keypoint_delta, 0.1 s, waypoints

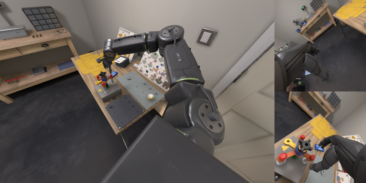R -206 386 550, 0 100 0, -60 1 80, 62, tips 15 -1 103, 20 74 106, 6 74 105, -9 34 55, -18 33 50. L -468 252 71, 0 100 0, 74 0 -67, 81, tips 13 10 103, 18 -89 104, 3 -90 105, -11 -90 102, -24 -88 86. Base. Head -48 49. Camera 593, 0 75 66, 100 0 0

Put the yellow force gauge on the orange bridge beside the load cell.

R550522495515500521487500479t499504501i500500499m500500500r500500500l500500500 L500500500500500499500500499 B500500500 E505501
